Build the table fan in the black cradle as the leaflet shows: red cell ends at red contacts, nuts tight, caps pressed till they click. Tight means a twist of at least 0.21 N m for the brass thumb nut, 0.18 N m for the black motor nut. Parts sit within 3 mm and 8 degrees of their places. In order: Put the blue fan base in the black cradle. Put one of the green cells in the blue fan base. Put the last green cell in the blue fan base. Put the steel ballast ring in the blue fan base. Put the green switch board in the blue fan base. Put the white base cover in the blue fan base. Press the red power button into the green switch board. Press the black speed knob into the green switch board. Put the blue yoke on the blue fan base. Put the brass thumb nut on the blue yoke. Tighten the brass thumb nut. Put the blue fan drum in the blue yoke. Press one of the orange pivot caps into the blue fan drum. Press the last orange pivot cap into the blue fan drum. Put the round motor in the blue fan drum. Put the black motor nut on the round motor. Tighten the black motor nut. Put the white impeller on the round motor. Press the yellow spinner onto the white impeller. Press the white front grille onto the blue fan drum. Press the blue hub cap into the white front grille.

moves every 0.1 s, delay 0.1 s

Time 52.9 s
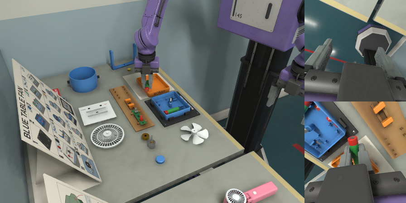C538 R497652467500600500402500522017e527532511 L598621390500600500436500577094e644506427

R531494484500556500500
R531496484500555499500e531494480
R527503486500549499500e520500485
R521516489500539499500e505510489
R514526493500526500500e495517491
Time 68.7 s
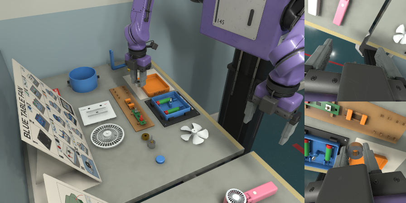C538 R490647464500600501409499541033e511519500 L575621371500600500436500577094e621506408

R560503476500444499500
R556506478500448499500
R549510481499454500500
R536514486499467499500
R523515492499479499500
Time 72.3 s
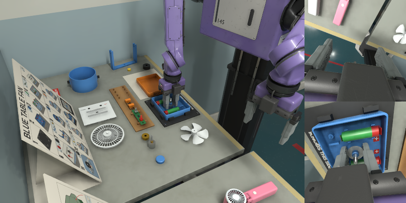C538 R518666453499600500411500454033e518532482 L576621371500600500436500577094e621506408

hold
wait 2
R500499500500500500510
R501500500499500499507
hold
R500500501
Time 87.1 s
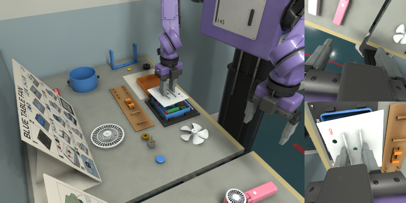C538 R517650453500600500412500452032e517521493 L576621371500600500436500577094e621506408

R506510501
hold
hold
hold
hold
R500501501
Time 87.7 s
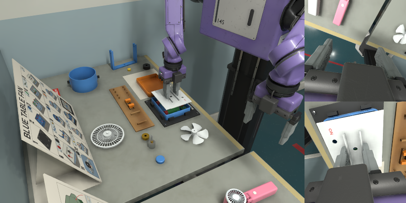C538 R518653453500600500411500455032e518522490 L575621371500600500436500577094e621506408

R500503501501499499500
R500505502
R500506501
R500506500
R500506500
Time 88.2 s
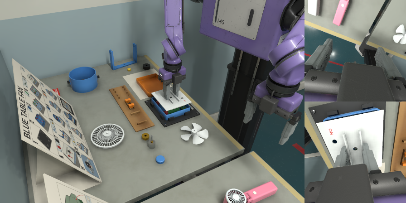C538 R519655454501600500411501454032e517524490 L575621371500600500436500577094e621506408

R500506500
R500506500
R500506500
R500506500
R500506500
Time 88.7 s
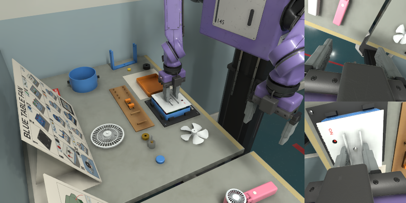C538 R518657454501600501411501454032e517526488 L575621371500600500436500577094e621506408

R500506500
R500506500
R500506500
hold
R500502501
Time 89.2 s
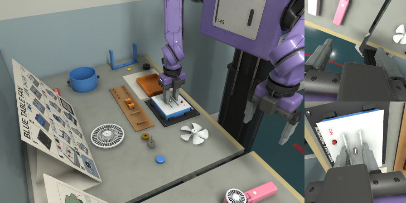C538 R518660454500600500411500454032e518527486 L575621371500600500436500577094e621505408

R500502501
hold
hold
R500501501501500500511
R500500501
hold
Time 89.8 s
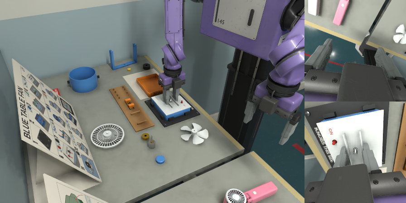C538 R518660454500600500411500454043e518527486 L576621371500600500436500577094e621506408

R500498500500500499500
hold
hold
hold
hold
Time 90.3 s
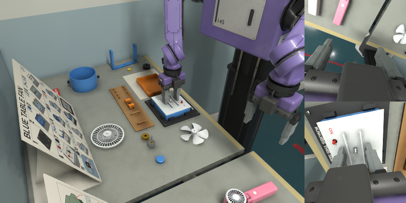C538 R518660454501600500411501454043e517527486 L575621371500600500436500577094e621506408

hold
R500485500
R498473502500501501500
R485471512499507501500
R470480524500514501500
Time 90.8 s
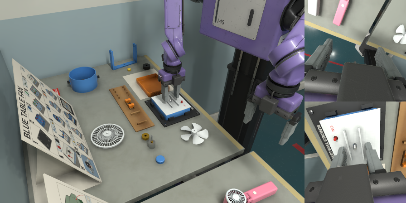C538 R517653455500600500410500456043e518522491 L576621371500600500436500577094e621506408

R456489533500520500500
R449495537500522500500e473494533
R447497539500524499500e472497534
R446498540500524500500e474499533
R447497540500524500500
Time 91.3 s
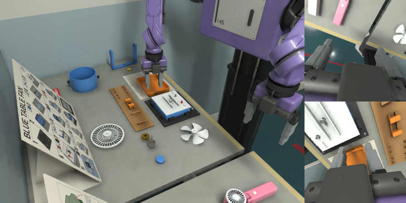C538 R496650469500600499401500486043e507519505 L575621371500600500436500577094e621506408

R447498540501524501500
R447498540501525500500
R446498540501525500500
R446498540500524500500
R446497540500524501500
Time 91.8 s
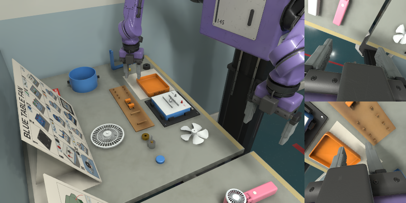C538 R473649486501600500402501522043e498520519 L575621371500600500436500577094e621506408

R446497540500524501500
R447497540501524501500
R447498539501524500500
R447498539500524500500
R446498539500525500500
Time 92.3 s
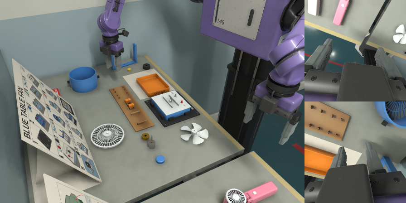C538 R450648502500600500416500555043e491525530 L576621371500600500436500577094e621506408

R446498540500525501500
R447499540500524501500
R448501539500523501500
R451511536500522500500
R456521533501520500500
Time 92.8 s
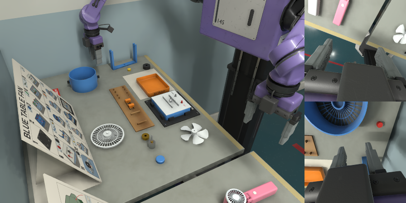C538 R428648519500600499440501580043e485534537 L576621371500600500436500577094e621506408

R465527526501516501500
R475527519500511501500
R486519510500507501500
R494510504500503501500
hold
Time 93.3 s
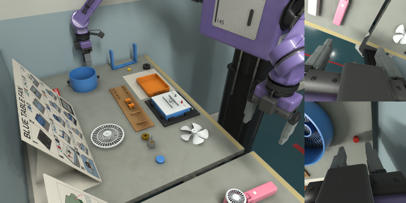C538 R417658526500600500454500589043e479547538 L575621371500600500436500577094e621506408

hold
hold
hold
R498512500500500500489
R497523500
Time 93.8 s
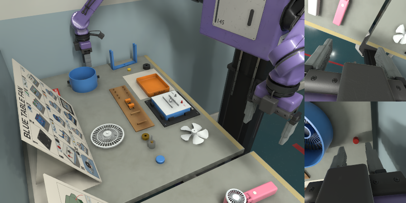C538 R417658526500600500454500589032e479547537 L575621371500600500436500577094e621506408

R497530500
R498528500
R499519500
hold
hold
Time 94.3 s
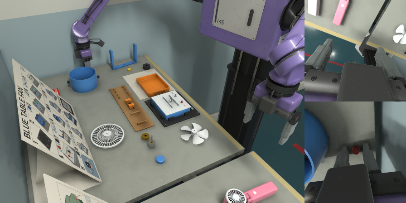C538 R416668526500600500455500589032e477556536 L575621371500600500436500577094e621506408

R501500500
hold
hold
R500500500500500500468
hold
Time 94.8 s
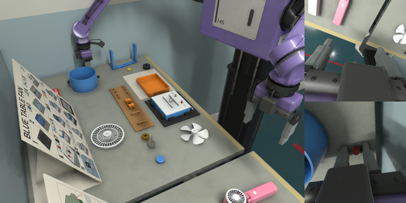C538 R417668526500600500455500589023e477556536 L575621371500600500436500577094e621506408

R500500500
hold
R500492500
R500478500
R507467496499495500500
R519464488500486500500
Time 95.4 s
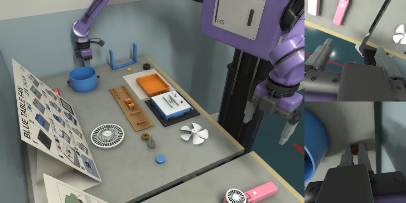C538 R416665526500600500454500589015e478551537 L575621371500600500436500577094e621506408

R533470478500476500500e514459505
R545479470500467499500
R552488466500462499500
R555493464500460499500
R556496463500459500500
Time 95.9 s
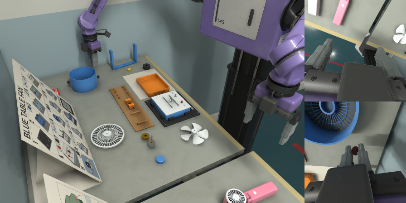C538 R432654516499600499423500564015e484535537 L576621371500600500436500577094e621505408

R557496463500459500500
R557497463500459500500
R557497462500459499500
R557497463500459499500
R557497463500459499500
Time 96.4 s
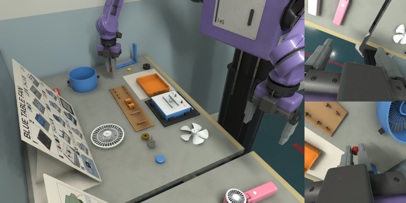C538 R456653500499600500400500508015e490526531 L576621371500600500436500577094e621505408

R556497463500459500500
R556497463500459500500
R556497463500459500500e513492476
R556497463500459500500
R556497463500459500500
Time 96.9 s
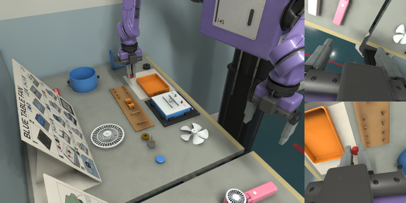C538 R480652485499600500413499450015e496522519 L576621371500600500436500577094e621506408

R556497463500459499500
R556497464500459499500
R556497464500459499500
R556497463499459500500
R556497463499460500500
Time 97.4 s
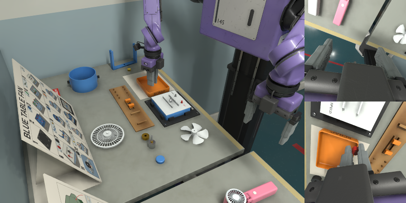C538 R504650469499600500458500409015e503521507 L575621371500600500436500577094e621506408

R555498464499461499500
R552500466500462499500
R544502470500467499500
R534503477500475500500
R522502485499484500500
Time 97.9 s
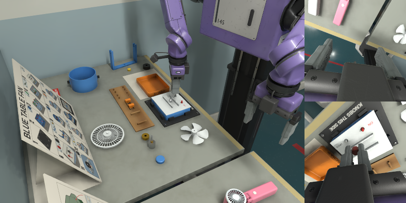C538 R526650455500600500512500401015e508525496 L576621371500600500436500577094e621506408

R512501493
hold
hold
hold
hold
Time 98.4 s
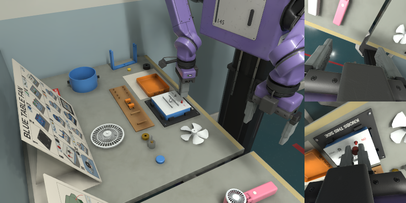C538 R530651453500600499522499402015e509526494 L575621371500600500436500577094e621506408

R499506499
R499511498501500499500
R499514499
R499513499e497511493
R499509500e499507495
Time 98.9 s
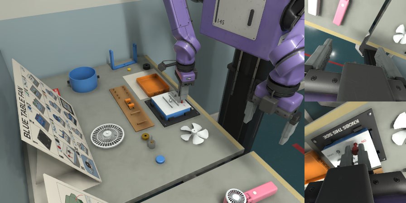C538 R530655452501600500522500402015e508529492 L575621371500600500436500577094e621506408

Re499503498
hold
hold
hold
R501502500500501501500
R501504501
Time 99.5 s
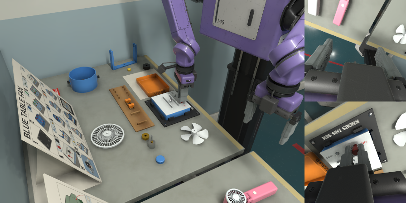C538 R530656452501600500522500402015e508530491 L575621371500600500436500577094e621506408

R501505501
R500505500
R500505500
R500505500
R500505500
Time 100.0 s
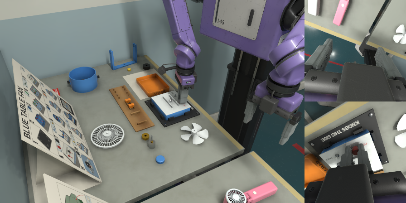C538 R530658452500600500521500402015e509531489 L575621371500600500436500577094e621506408

R500505500
R500505500
R500506500
hold
hold
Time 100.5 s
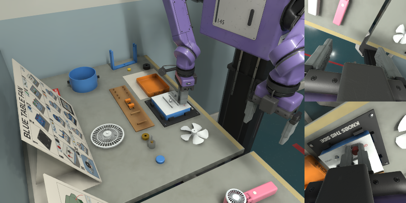C538 R530659452499600500521500402015e510531488 L576621371500600500436500577094e621506408

R500500500
hold
hold
hold
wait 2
R500500500500500500510
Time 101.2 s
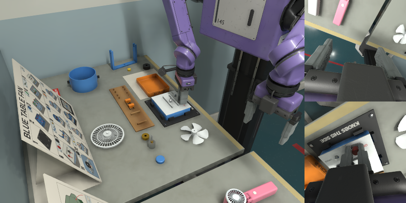C538 R530659452500600500521500402015e510531489 L576621371500600500436500577094e621506408

hold
hold
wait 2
R500485500
R497472501500500499500
R483471507500501499500
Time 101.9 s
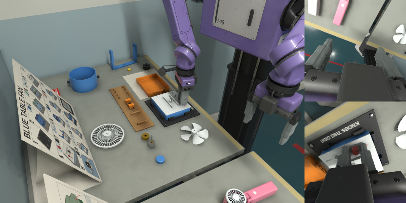C538 R530657452500600500521500402025e509529491 L575621371500600500436500577094e621506408

R466482514500502499500
R451494520500503500500
R444501522500503500500
R441505524500503500500
R441507524500503500500
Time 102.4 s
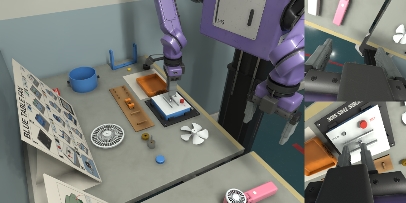C538 R514651458501600500518499402025e498527506 L575621371500600500436500577094e621506408

R441508524500503500500
R441508524500503501500
R440509524500504501500e477517535
R440509524501504501500
R441509524501504500500
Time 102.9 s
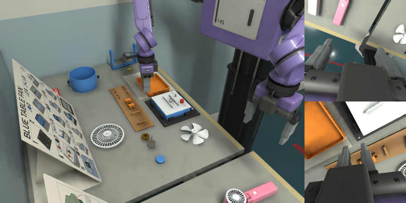C538 R491654467501600499514499401025e489532518 L575621371500600500436500577094e621506408

R441509524500503500500
R441509524500503501500
R444509523500503501500
R453507519500503501500
R464506515
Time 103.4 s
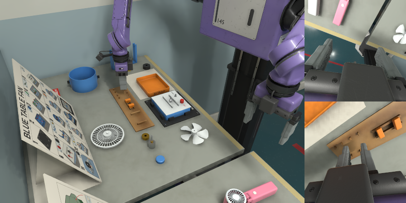C538 R463658478501600500508500400025e481542533 L575621371500600500436500577094e621505408

R478503508
hold
R497500501
hold
hold
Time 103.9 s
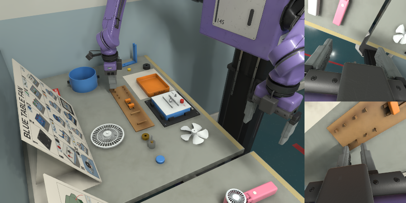C538 R456659481500600500507500400025e480544534 L575621371500600500436500577094e621505408

B501500500
B509500500
B523500500
B538500500
B549500500
